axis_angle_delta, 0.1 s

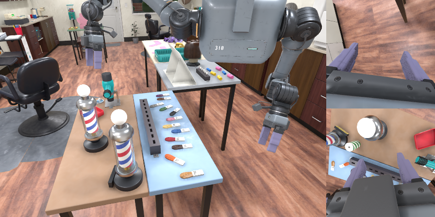R 242 -597 380, 20 -7 -98, -59 -81 -7, 70. L 326 137 118, 42 -20 -88, -90 -5 -42, 94. Camera 1006 -120 641, -85 -19 -50, -21 98 -2

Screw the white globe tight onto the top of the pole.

right position: -4.0 1.0 0.4; rotation: -0.25 -0.60 0.76 9.5
left position: 0.0 0.0 0.0; rotation: 0.71 0.06 0.70 0.1
